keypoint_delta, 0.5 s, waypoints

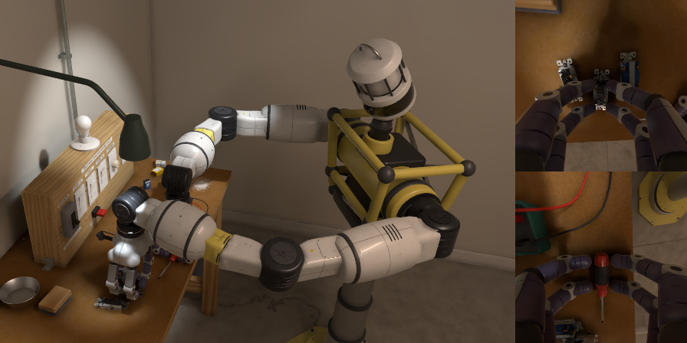R -195 1270 1407, 0 100 0, 95 0 -31, 35, tips 29 -30 210, 29 31 211, -29 31 211, -29 -31 211. L -321 1237 1206, -6 100 1, 25 1 97, 22, tips 30 24 234, 29 -24 235, -29 -24 235, -29 24 235. Camera 2171, 4 53 85, 100 -8 0

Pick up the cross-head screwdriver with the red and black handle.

R499499497514501498489501505t500506500i500492500m500491500r500509500 L500502501499500495501500503t500500500i500502499m500509500r500497500
